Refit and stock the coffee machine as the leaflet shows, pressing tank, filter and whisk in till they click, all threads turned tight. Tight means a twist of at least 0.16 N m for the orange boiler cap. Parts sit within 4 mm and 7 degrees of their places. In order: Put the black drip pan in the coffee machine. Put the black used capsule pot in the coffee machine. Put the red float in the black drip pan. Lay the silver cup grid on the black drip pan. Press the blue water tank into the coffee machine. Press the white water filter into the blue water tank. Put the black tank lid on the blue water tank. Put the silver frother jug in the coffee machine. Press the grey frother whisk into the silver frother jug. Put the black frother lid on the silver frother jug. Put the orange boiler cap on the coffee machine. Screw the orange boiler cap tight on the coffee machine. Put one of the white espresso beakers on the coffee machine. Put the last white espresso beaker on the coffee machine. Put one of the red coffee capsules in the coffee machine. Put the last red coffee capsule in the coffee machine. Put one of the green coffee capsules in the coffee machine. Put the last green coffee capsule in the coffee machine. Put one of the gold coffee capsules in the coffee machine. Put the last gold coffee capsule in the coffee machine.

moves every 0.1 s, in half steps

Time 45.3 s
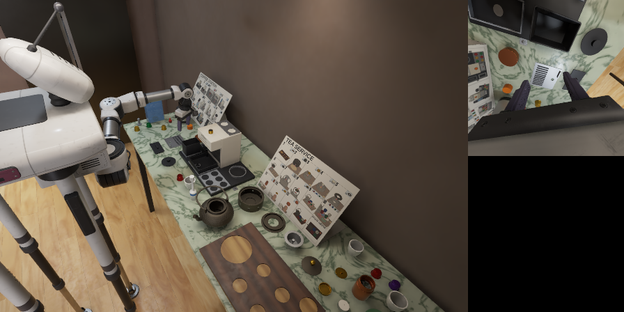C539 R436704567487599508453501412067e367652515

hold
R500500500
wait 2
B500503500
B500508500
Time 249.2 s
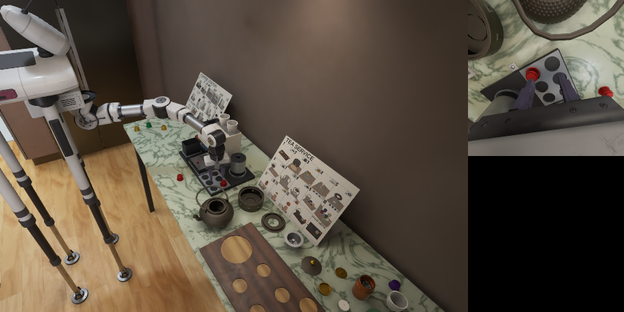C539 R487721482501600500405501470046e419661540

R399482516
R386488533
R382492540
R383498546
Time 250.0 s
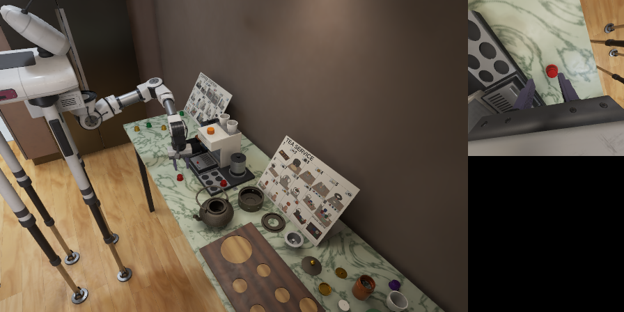C539 R444721497502600500405502470046e403652577

R466534513
R485528505
R494518501
R500508500
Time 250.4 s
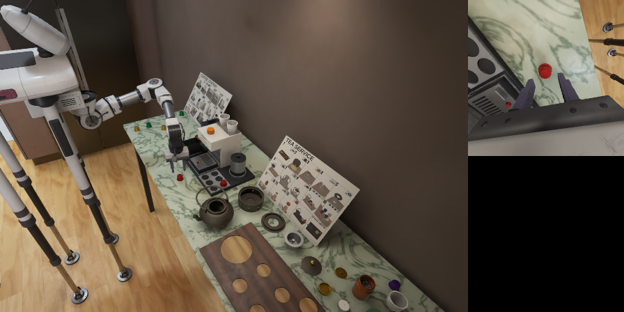C539 R440727498501600500405501469046e402654579

R500504500
hold
hold
hold
R502512502
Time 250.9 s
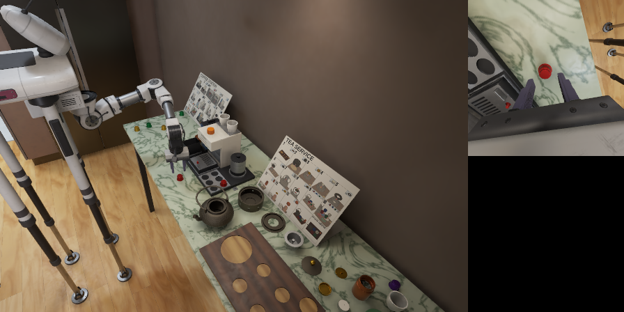C539 R440727498500600500405500469046e402655579

R502526502500502500500
R502540502
R502544502
R502540500500500498500
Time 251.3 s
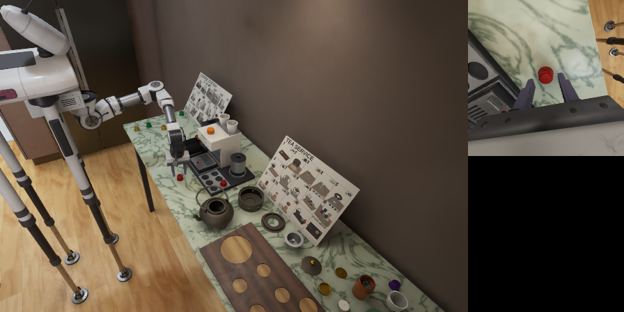C539 R440734499500600500405500470046e403659579

R500528500
R500518500
R500510500
R500506500
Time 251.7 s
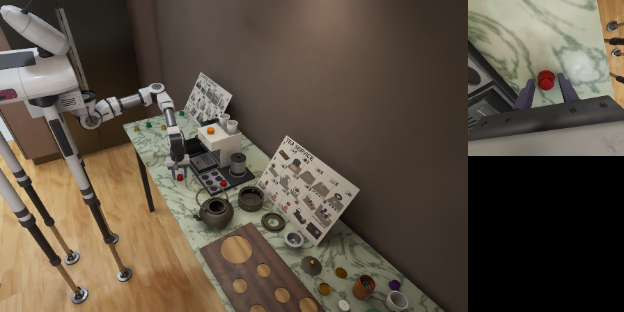C539 R441739499501600500405501470046e403661579

hold
hold
hold
R500498500500500500479
hold
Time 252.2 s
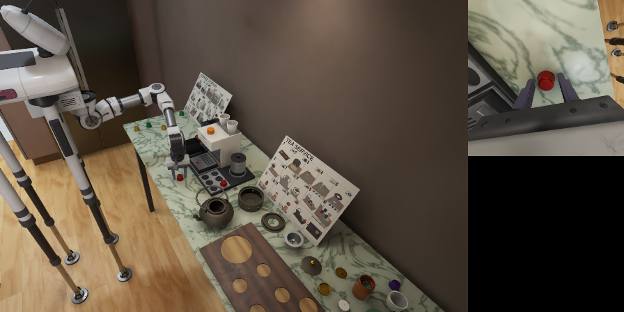C539 R440739499501600500405501470046e403661579

R500500500
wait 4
R500500500500500500494
hold
hold
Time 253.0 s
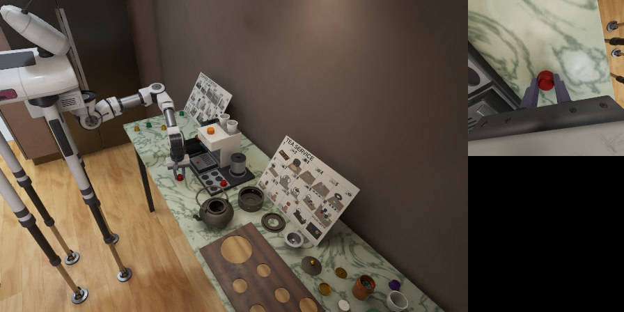C539 R440739499501600500405501470029e403661579

R502484502
R506466501
R523454495
R545450488
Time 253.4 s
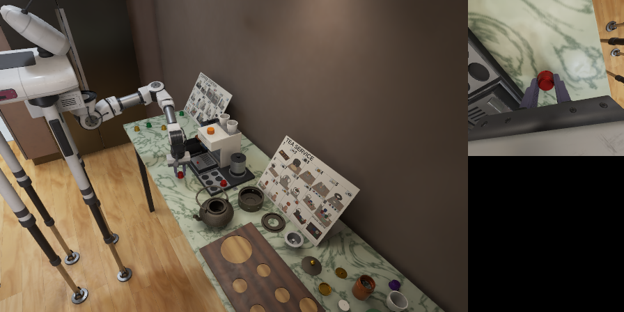C539 R443733499501600500405501470029e403658578

R573456478
R596464471
R610474468
R610486470
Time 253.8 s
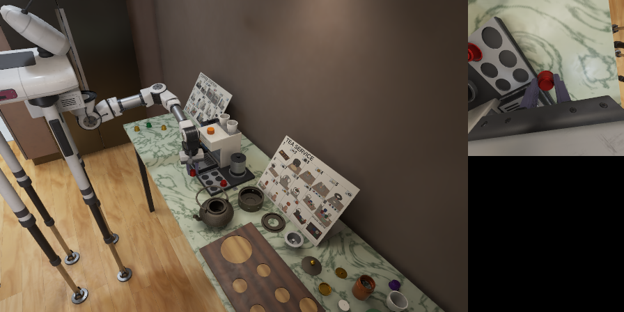C539 R461725493500600500405500470029e410657567

R598502473
R579514477502500498500
R552526485
R529532494
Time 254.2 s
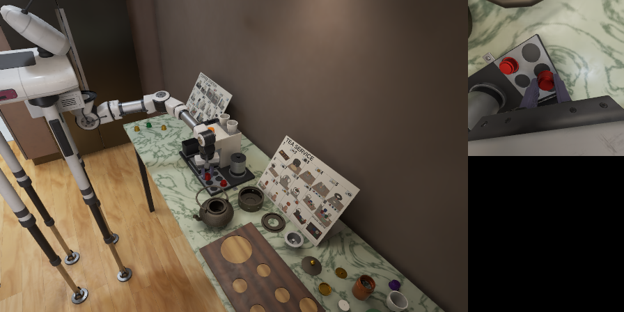C539 R478727488500600500405500470029e416661553

R512526499
R504516499
hold
hold
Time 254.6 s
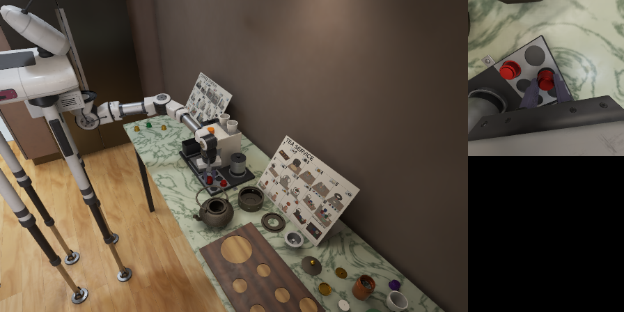C539 R480731488501600500405501470029e416663552

R500502500
hold
hold
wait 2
R499502496
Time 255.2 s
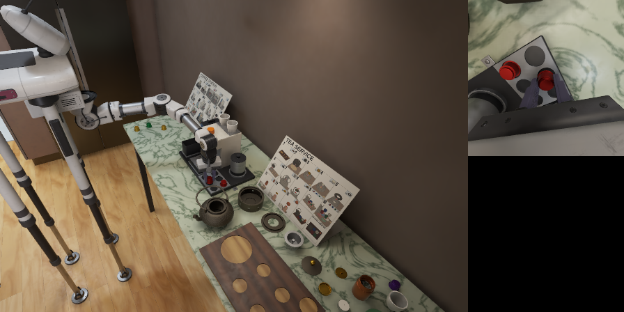C539 R480731488501600500405501470029e416663552

R499506496
R500510498
R500512500
R500512500
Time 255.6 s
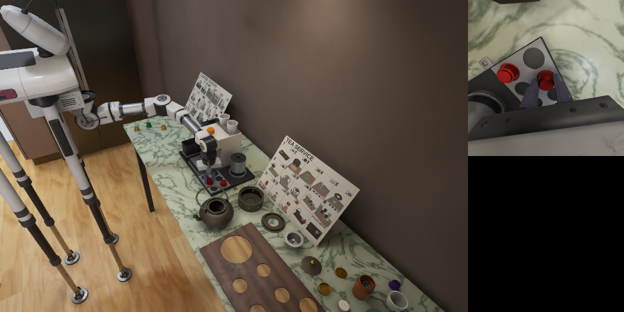C539 R479733487501600500405501470029e417664551

R500508500
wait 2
R500502500500500500510
R500502500500500500509
hold
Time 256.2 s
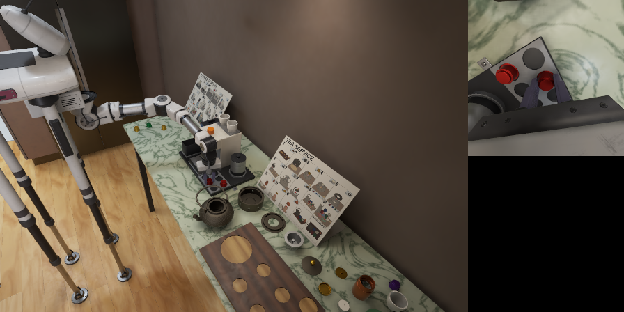C539 R479734487501600500405501470032e417664551

hold
hold
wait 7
R500482500500500500508
R498460500
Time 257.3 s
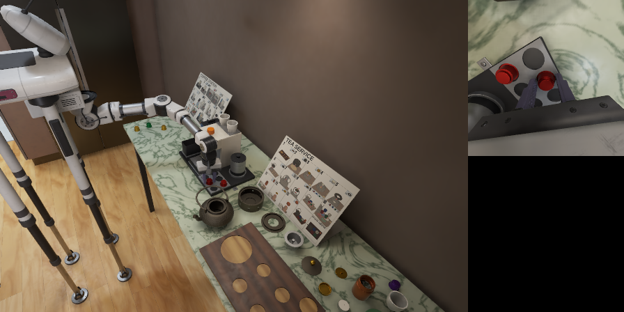C539 R479733487501600500405501470038e417664551

R490438494
R479426486
R470422482500502500500
R463430488
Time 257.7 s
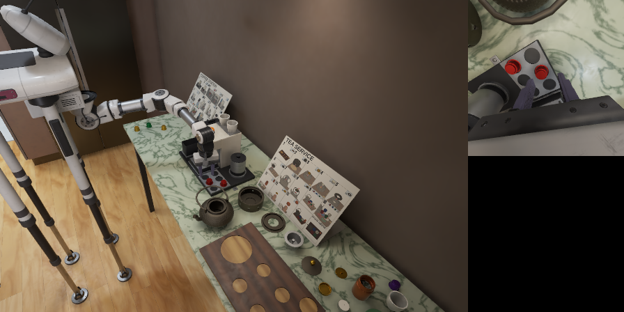C539 R475718485501600500404501470046e415656553

R455446508502502502500
R450460533502504502500
R440472562502506502500
R433482586505508503500
